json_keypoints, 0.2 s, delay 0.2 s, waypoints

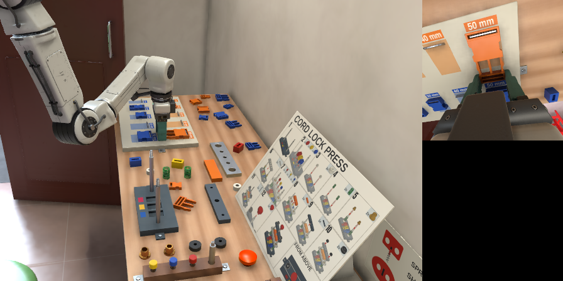R 678 206 30, 0 0 -100, -4 -100 0, 53. Base. Camera 492 -1038 681, 25 85 -47, 97 -25 6
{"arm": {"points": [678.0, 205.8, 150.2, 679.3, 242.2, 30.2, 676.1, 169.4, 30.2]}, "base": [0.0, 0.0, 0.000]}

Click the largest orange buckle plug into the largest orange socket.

{"arm": {"points": [704.1, 204.2, 149.8, 704.6, 235.9, 29.9, 703.4, 172.9, 29.8]}, "base": [-0.1, -0.4, 0.000]}
